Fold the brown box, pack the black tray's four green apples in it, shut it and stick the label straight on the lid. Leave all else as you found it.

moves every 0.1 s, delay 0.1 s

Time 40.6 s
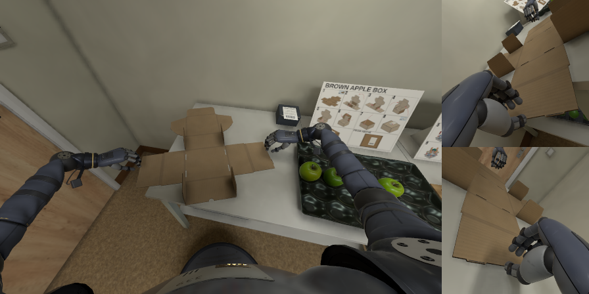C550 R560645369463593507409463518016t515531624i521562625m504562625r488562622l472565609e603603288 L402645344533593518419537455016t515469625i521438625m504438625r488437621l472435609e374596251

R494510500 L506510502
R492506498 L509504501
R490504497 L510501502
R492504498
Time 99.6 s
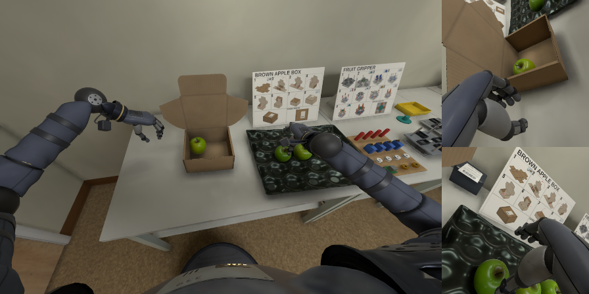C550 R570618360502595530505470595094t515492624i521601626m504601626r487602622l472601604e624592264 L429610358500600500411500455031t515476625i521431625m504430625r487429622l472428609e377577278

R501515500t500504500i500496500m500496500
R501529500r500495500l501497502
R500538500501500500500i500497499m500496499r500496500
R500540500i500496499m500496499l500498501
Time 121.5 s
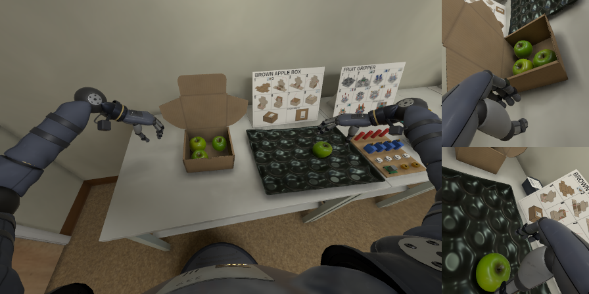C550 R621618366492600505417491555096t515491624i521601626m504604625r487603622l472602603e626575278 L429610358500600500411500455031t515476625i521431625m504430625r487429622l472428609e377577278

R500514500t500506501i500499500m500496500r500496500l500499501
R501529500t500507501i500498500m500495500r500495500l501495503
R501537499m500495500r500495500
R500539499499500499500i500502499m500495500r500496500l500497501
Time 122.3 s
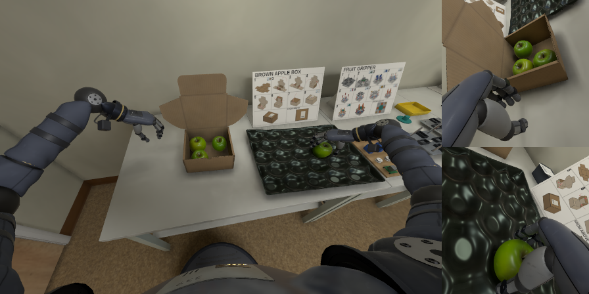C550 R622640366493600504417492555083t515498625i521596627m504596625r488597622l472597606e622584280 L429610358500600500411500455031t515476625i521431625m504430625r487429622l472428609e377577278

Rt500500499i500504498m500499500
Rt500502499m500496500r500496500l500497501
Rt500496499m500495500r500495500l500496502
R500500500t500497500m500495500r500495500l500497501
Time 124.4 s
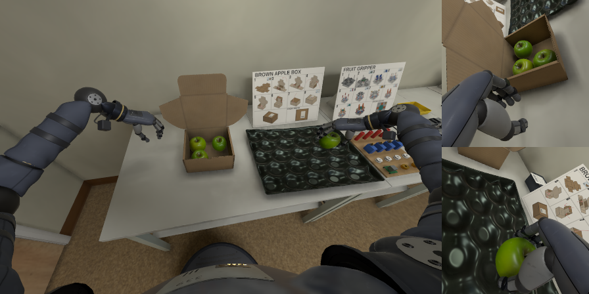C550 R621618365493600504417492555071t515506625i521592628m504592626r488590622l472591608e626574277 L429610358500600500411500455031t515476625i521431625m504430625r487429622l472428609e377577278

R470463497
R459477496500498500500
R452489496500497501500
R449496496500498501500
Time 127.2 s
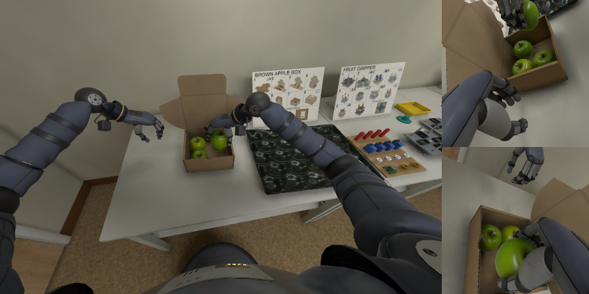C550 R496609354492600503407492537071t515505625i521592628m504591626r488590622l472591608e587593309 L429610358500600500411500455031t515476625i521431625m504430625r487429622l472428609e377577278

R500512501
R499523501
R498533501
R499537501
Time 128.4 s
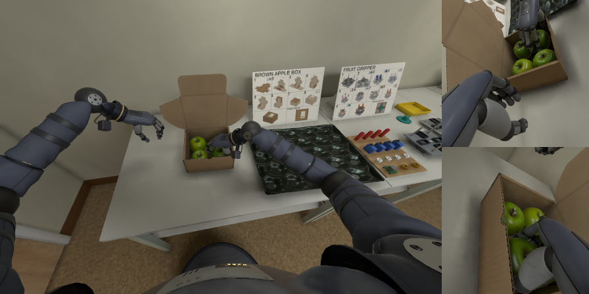C550 R496639355492600503407492537071t515505625i521592628m504591626r488590622l472591608e586604301 L429610358500600500411500455031t515476625i521431625m504430625r487429622l472428609e377577278

Rt500498500i500502499m500502500r500503500
Rt500497500m500503500r500504500l500502499
Rl500503499
Rt500499500i500503499r500502500
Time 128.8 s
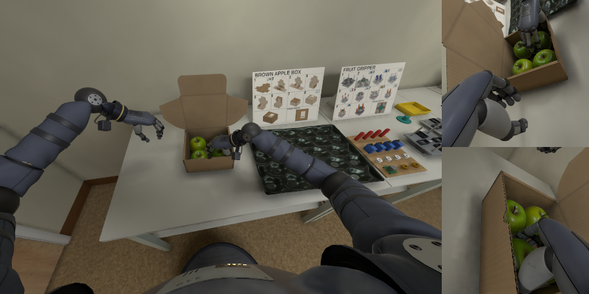C550 R496639355492600503407491537076t515502625i521591628m504594626r488593622l472593608e587604301 L429610358500600500411500455031t515476625i521431625m504430625r487429622l472428609e377577278

Ri500505499l500501500
R500498500l501500500 L501498500i500501500m500501500r500501500l500501500
R500488500i501506499 L505491500501496499500
R500476500l500501500 L510482501502491498500
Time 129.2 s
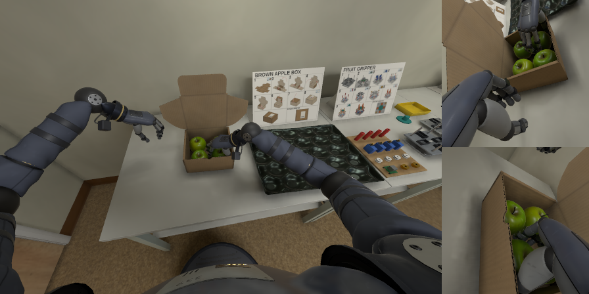C550 R496638355492600503407492537078t515501625i520592628m504595626r487594622l473595607e587603302 L429609358501600500411501454030t515476625i521431625m504431625r487430622l472428609e377576278

R500466500i501502499 L513474502504486498500
R501459500t500496500i500501500m500503500r500504500l499502499 L515469502505483497500
R503453501499501501500t500495500i500503499r500505500l500506497 L516467502505483496500
R505451501498503502500t500495500l500505498 L517468502505483496500
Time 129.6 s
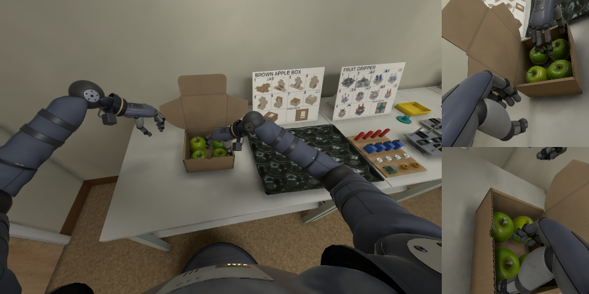C550 R496622355492600503408491537082t515499625i521596627m504596626r487596622l473595607e587597306 L435597359504600507423507436030t515476625i521432625m504431625r487430622l472428609e375573277

R513458503497507505500 L517468503505483497500e499488504
R521468505495511509500i500500499 L517468502505483497500
R525477506493512511500m500501499 L518468502505483496500
R525481506493513511500i500500499 L519468502505483496500
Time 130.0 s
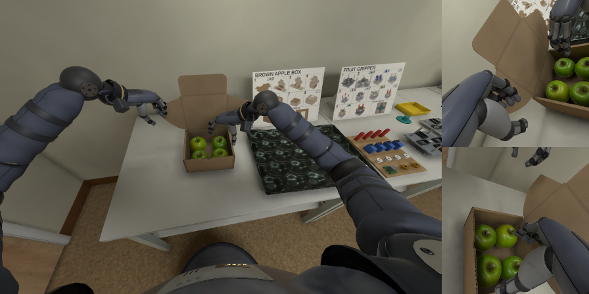C550 R502604357482598499414485549088t515495625i521598626m504598626r487599622l473599605e594593305 L443583361506599516443517419030t515476625i521432625m504431625r487430622l472428609e376569280

R524483506494513510500e522496487 L517468503505482497500
R524483506494513510500 L517468503505482497500
R525482506493513511500 L518468502505483497500
R525482506493513511500 L519469504505483497500
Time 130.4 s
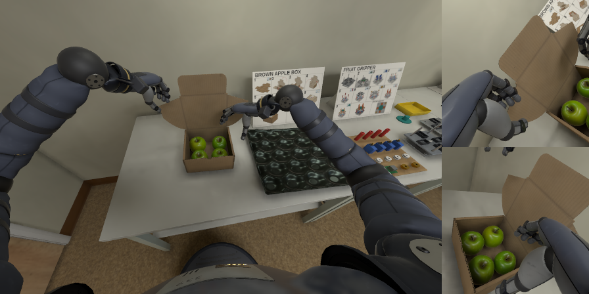C550 R513596359465594495429478567088t515495625i522598625m504599625r487599622l473599605e603592299 L451569362505597525468526409030t515476625i521432625m504431625r487430622l472429609e382564288

R525483506494513511500 L523470510504483497500
R525483506494513511500 L527473518503483497500
R525484506493513510500 L531480528500485498500
R524484506493513510500 L534487536498488500500
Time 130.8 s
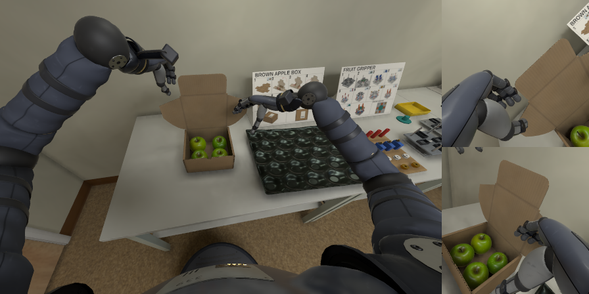C550 R523588362449586495449475582088t515495625i522598625m504599625r487599622l473599605e610590293 L461556368503595531493532405030t515476625i521432625m504431625r487430622l472429609e397556302

R523486507494513511500 L535493540498491500500
R521489509494513511500e507500490 L533496540497492500500e548482521
R517495512494513510500e506501490 L527497535497494500500e543482515
R513501515494513510500t500503499i499495500m500495500r500496500l500498501 L521498528498496500500
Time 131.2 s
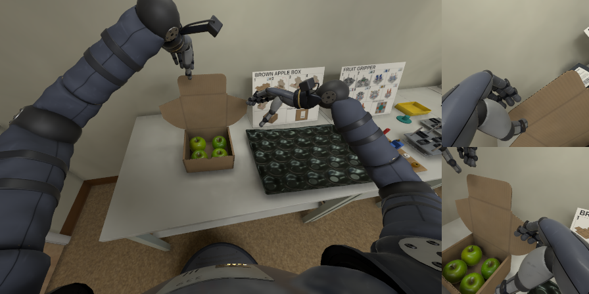C550 R532582366435576498471476593088t515495625i522598625m504599625r487599622l473599605e614590287 L476553385498596526507526404030t515476625i521432625m504431625r487430622l472429609e418548312

R510507518494513511500t500511499i499487500m500487500r500488500l500491504 L511500516500498500500
R508511521494513511500 L503500505501499500500
R506513523494513510500t500512500i500488500m500488500r500488500l500490503
R505514524494513510500t500513500i500488500m500488500r500488500l500489501
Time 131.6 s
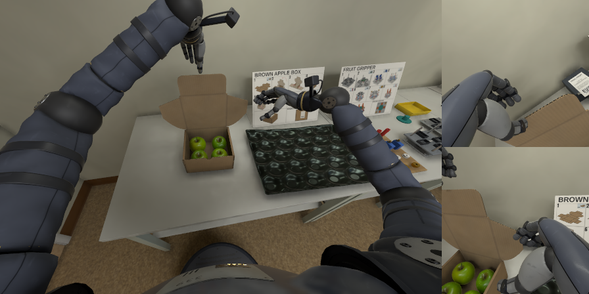C550 R537585375424564506493483598067t515505624i521586625m504587625r487588622l472591608e612594285 L481552391497597525511526404030t515476625i521432625m504431625r487430622l472429609e424547313

R505515523494513511500t500513500i500488500m500488500r500488500l500488500
R505515523493514511500t500511500i500489500m500488500r500488500l500489500
R505515523493514510500t500509500i500495500m500495500r500495500l500495500
R503514523495513510500t500502500i500496500m500496500r500495500l500495500
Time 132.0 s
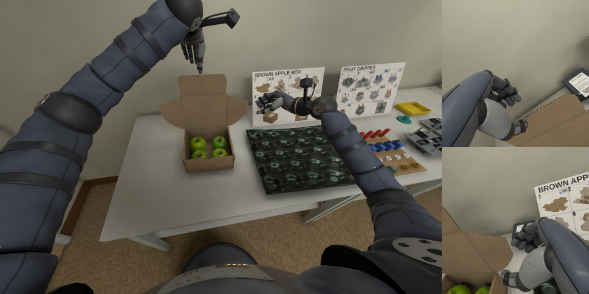C550 R539591386416552516516494599039t515519624i521572625m504573625r487574622l473577609e607600286 L480553391497597526510526404030t515476625i521432625m504431625r487430622l472429609e423547313

R494511524497509507500t500502500m500498500l500496500
R486507522498504503500t500499500i500499500m500499500
R488503514t500507499i500496499m500498500
R496501504500501500500t500501500i500499500m500500501
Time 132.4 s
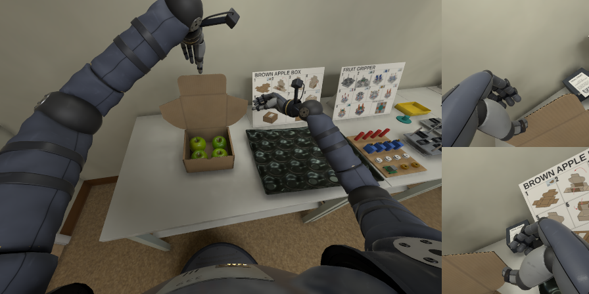C550 R535596396414545523526501597034t515521624i521570625m504571625r488571622l472573609e600603291 L480553391497597526510526404030t515476625i521432625m504431625r487430622l472429609e424547313

Rt500508498i500495499m500498499
Rt500499501i500502501m501500500
Rm501500500
Rm500501500
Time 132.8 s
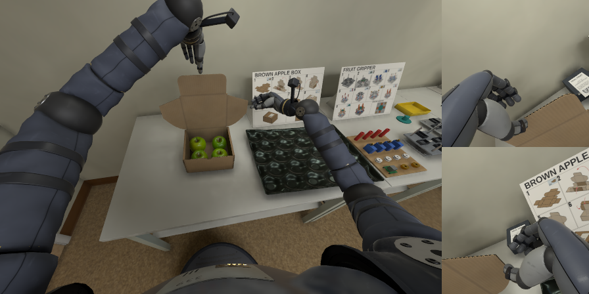C550 R535596396414545524527500596028t515526624i521568625m504569625r488571622l472573609e599603291 L480553391497597526510526404030t515476625i521432625m504431625r487430622l472429609e423547313

R499500500m499500500 L499500501
R499500500
hold
R500500500
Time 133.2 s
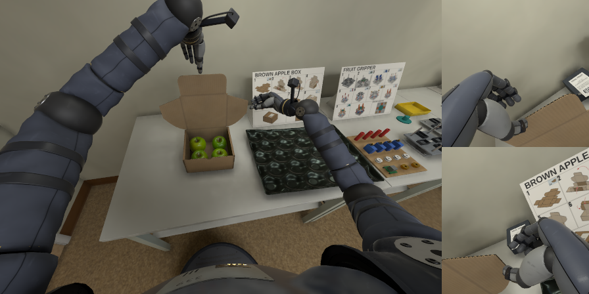C550 R535596396414545524527500596031t515524625i521570626m504570625r488571622l472573609e599603291 L480553391497597526510526404030t515476625i521432625m504431625r487430622l472429609e424547313

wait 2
L500509500t500493499i500505500m500504500r500505500l500505500
L500517500
L500521500t500494500i500505500m500504500r500505500l500505500
L500521500t500496500i500505500m499504500r500505500l500505500
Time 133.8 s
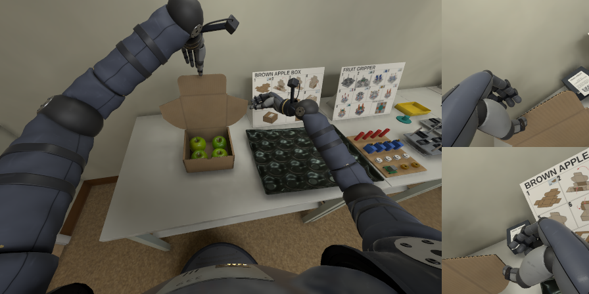C550 R535596396414545524527500596031t515524625i521570626m504570625r488571622l472573609e599603291 L480557391497597526510526404020t515470624i521436625m505435625r487434622l472433609e422551313

L500519500t500497500i500505500m499504500r500505500l500505500
L500516500t500496500i500505500m500504500r500505500l500505500
L500509499t500496500i500505500m500505500r500505500l500506500
Lt500496500i500505500m500504500r500505500l500506500
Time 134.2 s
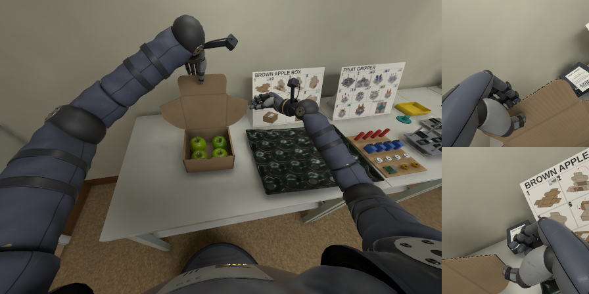C550 R535596396414545524527500596031t515524625i521570626m504570625r488571622l472573609e599603291 L480565391497597526510526404011t515466624i521441625m504439625r487440622l472439609e421555313

Lt500496500i500505500m500505500r500505500l500506500
Lt500496500i500506500m500505500r500506500l501506500
Lt500499500m500505500r500505500l501501500
L500500499501500500500t500500499m500505500
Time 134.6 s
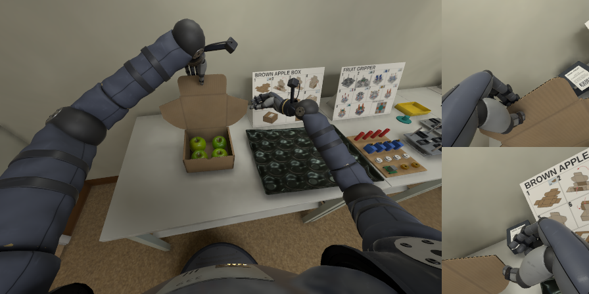C550 R535596396414545524527500596031t515524625i521570626m504570625r488571622l472573609e599603291 L480565391497597526510526404003t515464625i521447626m504445625r487446622l472445610e421555313

L501501493505500501500t501494498i500503498m500500499r500504499l501502499
L501502485510500501500t501485495i500507497m500501498r501502499l500502499
L502504479514500502500t502478493i499509496m500502498r501503499e483512494
L502507475517499502500t502478492i499510496e482512493
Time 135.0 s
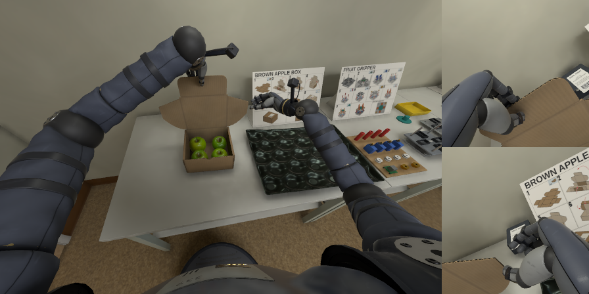C550 R535596396414545524527500596031t515524625i521570626m504570625r488571622l472573609e599603291 L481566387496593536510536407000t515463624i521449625m504447624r487448622l472445609e416559311

L503510475518499502500r501504498
L502512477518500502500t502481492m501503498r501505498l501503499
L502516480518500502500i499511495
L501519485518499502500t503482493
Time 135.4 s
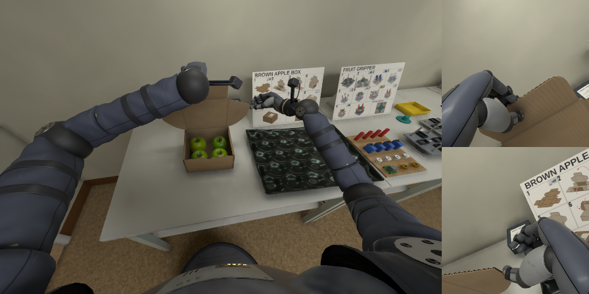C550 R535595396414545524527500596031t515524625i521570626m504570625r488571622l472573609e599603292 L482567377494579561508561421000t515461624i521448626m504447624r488447622l472444609e410565308

L501521489517499502500
L501523492517499502500e496519494
L500525495517499501500e498518494
L500524496517500501500m500504499l500500501e499518494
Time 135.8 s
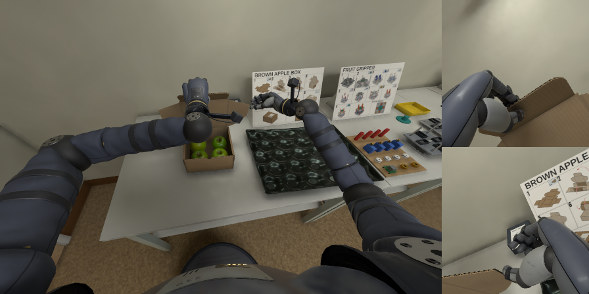C550 R535595396414545524527500596031t515524625i521570626m504570625r488571622l472573609e599603292 L483573372491558581506581442000t515460624i520448625m504447624r488448622l473446609e408573306

L500522497518500502500
L500521498518499502500
L500519500515499502500l500501499
L500516501511500502500
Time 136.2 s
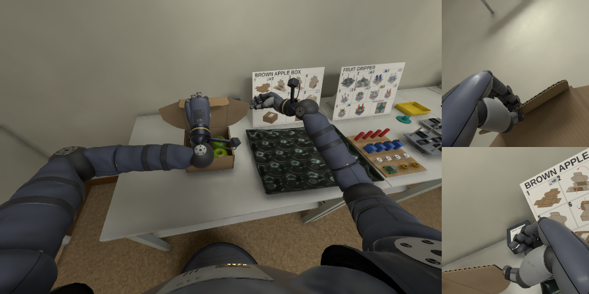C550 R535595396414545524527500596031t515524625i521570626m504570625r488571622l472573609e599603292 L483580370490534594504594466000t515461624i520448625m504448624r488448622l473446610e409581303

L500511501506500501500
hold
hold
hold
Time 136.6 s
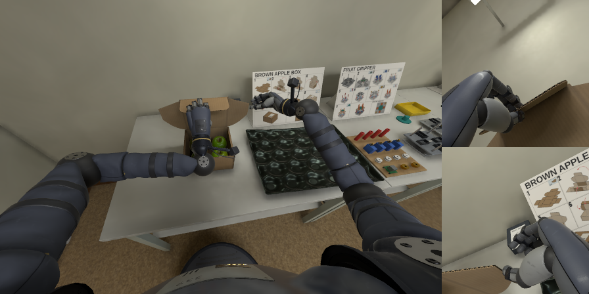C550 R535595396414545524527500596031t515524625i521570626m504570625r488571622l472573609e599603292 L483582370490525596503597475000t515461624i520448625m504447624r488448622l473447609e409582303

Lt501490497i500506498m500502499r500502499
Lt500501500i500501500m500501500r500501500
Lt500501500i500498500m500498500r500498500l500498500
Lt500502500i500497500m500497500r500497500l500497500
Lt500503500i500496500m500496500r500496500l500495500
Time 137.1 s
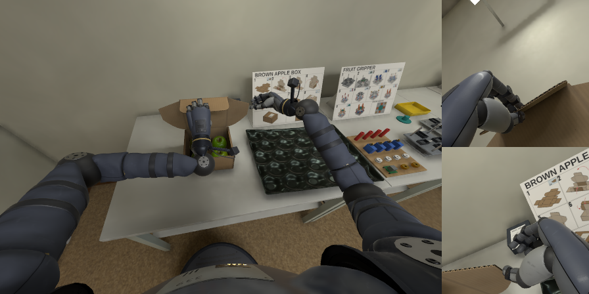C550 R535595396414545524527500596031t515524625i521570626m504570625r488571622l472573609e599603292 L483582370490526596503597475003t515463624i520446626m504446624r487447622l473446608e409582303

Lt500508500i500490500m500492500r500490500l499491500
Lt500512500i500483499m500484500r500485499l499486501
Li501483498m500485500r500485499l500488501
Li501487498m500487500r501489498l500491500
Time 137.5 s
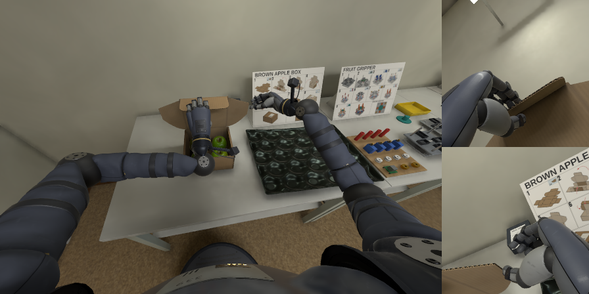C550 R535595396414545524527500596031t515524625i521570626m504570625r488571622l472573609e599603292 L483583370489526596503597474025t515472624i520432625m504433624r487434622l472434609e409582303

Li501498500m500493500r501492498
L500498494i500504501m500498501l500498500
L502492481m500504501r499500500l500499500e498497500
L497489472499501497500i500505501m500506501r499505501e493496498
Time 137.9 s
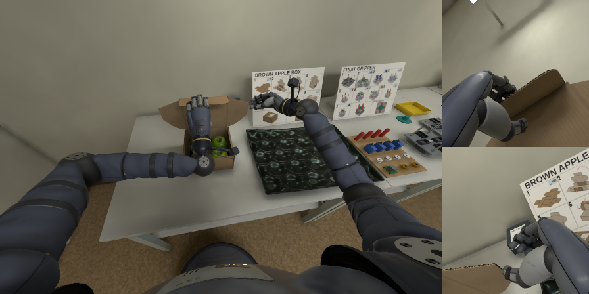C550 R535596396414545524527500596031t515524625i521570626m504570625r488571622l472573609e599603291 L483582368489526596503596474036t515476624i521427625m504424625r488423620l472427609e409582302

L486488471496502493500m500505500
L475491478493503490500i500503500r500504501
L468496489491504487500
L465500496491505485500m500501500l500501500e462493476
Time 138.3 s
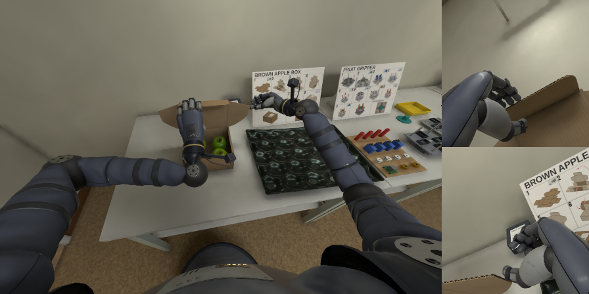C550 R535596396414545524527500596031t515524625i521570626m504570625r488571622l472573609e599603292 L476578357497535594513593466032t515476624i521431626m504429625r487429621l472427609e397581296

L464501498491505485500i500499500e461489473
L464500498490505486500e462488469
L464500497490505486500e463487465
L464500497491505486500e465485462
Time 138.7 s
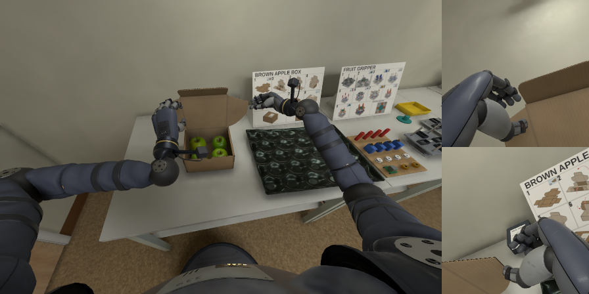C550 R535596396414545524527500596031t515524625i521570626m504570625r488571622l472573609e599603291 L461579356513548587529582451031t515476624i521430626m504430626r487429622l472428609e380576282

L464501497491504486500e467483460
L465501498490504486500e471482459
L465501499490505486500e474480457
L467502501490505486500e479480460
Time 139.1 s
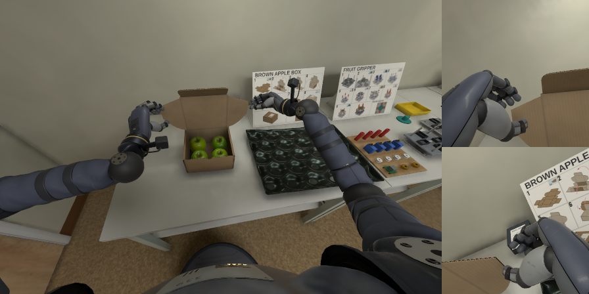C550 R535596396414545524527500596031t515524625i521570626m504570625r488571622l472573609e600603291 L445580355530555578542566437031t515476624i521430626m504430626r487429622l472428609e367568264

L470504505490505486500
L474507511491505486500
L478510517491504485500
L482512522490504485500
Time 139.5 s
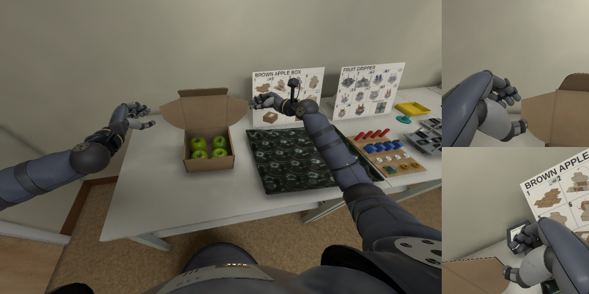C550 R535596396414545524527500596031t515524625i521570626m504570625r488571622l472573609e600603292 L434582358548557566549545426031t515476624i521430626m504430626r487429622l472428609e363563253

L484514525490505486500
L486516526490505486500
L486516526490505486500
L487515527491505486500
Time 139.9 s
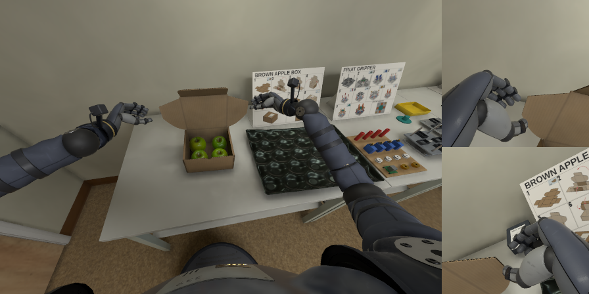C550 R535596396414545524527500596031t515524625i521570626m504570625r488571622l472573609e599603291 L427589368566553553551521416031t515476624i521430626m504430626r487429622l472428609e363562257

L488516527490504486500e506486522
L493513528492503489500e509482528
L503508529496501494500e512488530
L509505521498500498500e510496522
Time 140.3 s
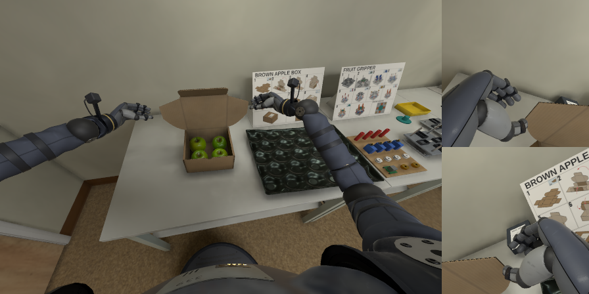C550 R535596396414545524527500596031t515524625i521570626m504570625r488571622l472573609e600603291 L424595380578546543547502412031t515476624i521430626m504430626r487429622l472428609e368557268

L505502509
L500500502500500500500
hold
hold
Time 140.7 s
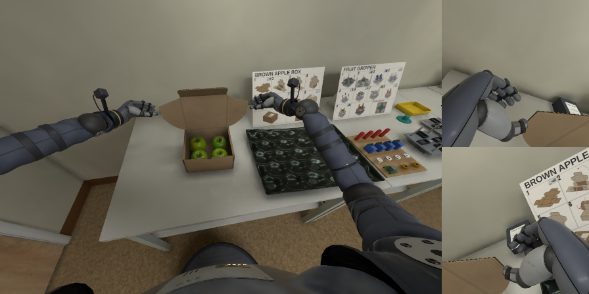C550 R535596396414545524527500596031t515524625i521570626m504570625r488571622l472573609e599603292 L426595385579545542547500412032t515476624i521430626m504430626r487429622l472428609e369556271

R493500498t500506500i500493500m500496501r500495500l500495500 L509501498t500495500i500506500m500505500r500505500l500505500
R485500495 L517500497499499500500
R481500495t500506500i500493500m500495500r500495500l500495500 L519500498t500495500i500506500m500506500r500505500l500505500
R480499497t500505499i500493499m500494499r500495500l500495500 L519500500t500495500i500506500m500506500r500505500l500505500
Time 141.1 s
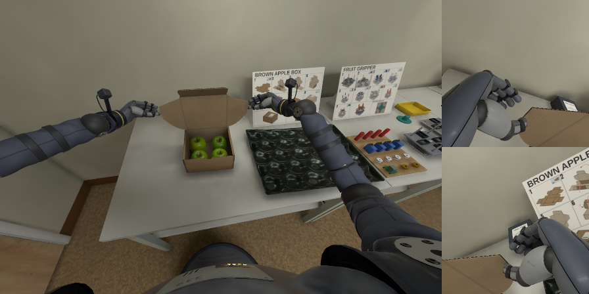C550 R531596395414546524527500596022t515529625i521564626m504566626r488566622l472568609e597605292 L431595384578546542548500412023t515472624i521435626m504434626r487434622l472432609e369560272

R481499498t500505500i500493500m500494500r500495500l500495500 L518500502t500496500i500506500m500506500r500505500l500505500
R485500498t500505500i500494500m500495500r500495500l500495500 L517500502t500496500i500506500m500506500r500505500l500505500
R491500499i500495500m500495500r500494500l500494500 L510499501t500496500i500507500m500506500r500505500l500505500
Rt500505500i500493500m500494500r500495500l500494500 Lt500495500i500507500m500506500r500505500l500505500
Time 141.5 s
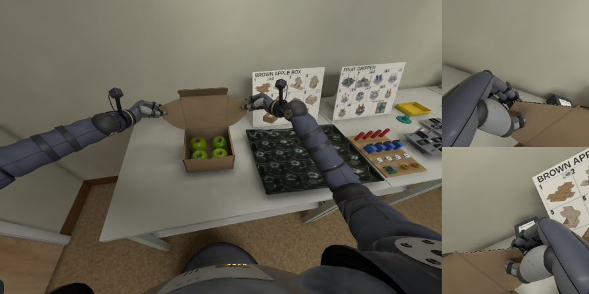C550 R523595394414545524527500596009t515534625i521557626m504560626r488561622l472563609e593607293 L438596384578546542548499412011t515468624i521442626m504441626r487439622l473438609e371563274

Rt500505500m500494500r500494500l500494500 L500499500t500495500i500507500m500506500r500505500l500505500
Rt500500499m500494500r500499500l500494500 Lt500495500m500506499r500506500l500505500
Rt500505498i500495498m500499499r500498499l500492500 Lt500496499i500504499m500501499r500501499l500508500
R500501498500501500500t501514495i500493497m501499498r500498499l500493500 L501500498t501489496i500506497m500502498r501503499l500508500
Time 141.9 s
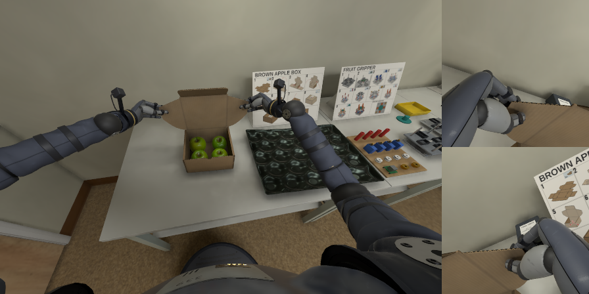C550 R523595394414545524527500596003t515534625i521551626m504553626r487557622l472555610e593606294 L438595384578546542548500412002t515464625i521449626m504447626r487444622l472444609e371563274

R499501487500505500500t502522493i499491497m501498498r500497499 L504501488500496500500t502481493i499509496m500503498r501504499
R498502476500509500500t503525491i499492497m500496498 L508502477500491500500t502480492i499509496m500505498r501503499
R494502470500512500500m500497499l502498499 L512502472500487500500i499511496m501506498r500504498
R489503470500515500500t502516494i500493497m500498499l502498499 L516502473500485500500t502486495i499508497m501505498r500503499
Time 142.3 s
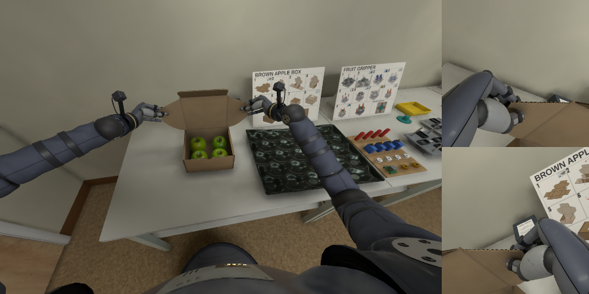C550 R523596387417546532536500593000t515537624i520549625m504553624r487555622l471551610e592613287 L440596378574546549556500417000t515461624i521449625m504446625r488443622l472451609e370571269

R485503472500517501500t501504499i500497499m501499500r500499500l501500500 L521502476500484499500t501496499i500503499m500502499r500501500e507518503
R481502472500516501500t500497501i500499500m501500500r500501500l499502501 L525502477500484499500t500501500i499499500m499499500r500498501l500499500e513519512
R477503472500515500500t500496500i499501500m500502500r500503500l499504501 L529502478501485500500t500503500i500498499m499497500r500496501l500497500e518520519
R475503474500514500500t499496500i500502500m500504500r500505500l500505500 L531503481501487500500t500504500i500497500m500495500r500495500l500496500
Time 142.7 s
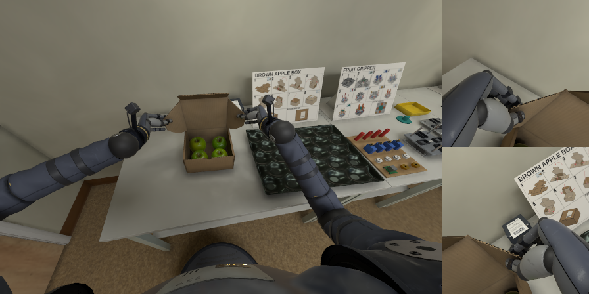C550 R517597376427546551557500582002t516535625i521552626m505552624r487555621l471551610e578624279 L448597368560546566574500433002t515463624i521447626m504446625r488444622l473451609e375579273

R472504479500512501500t500496499i500505500m500506500r500505500l500505500e460514492 L533503486500488500500t500504500i500497499m500495500r500495500l499495500
R471505482500510501500t500496499i500507498r500504500l501510500e471508498 L532505488500489500500t500504500i500494499m500495500l499490500
R480512480500508500500i500505497m500504501e489505494 L524512485500492500500t500503500m500497500r500498500l500492500
R492519477500505500500t499499500i500502497l501505499e501506483 L514519480500495500500i500498498r500500499l500493500e517527497
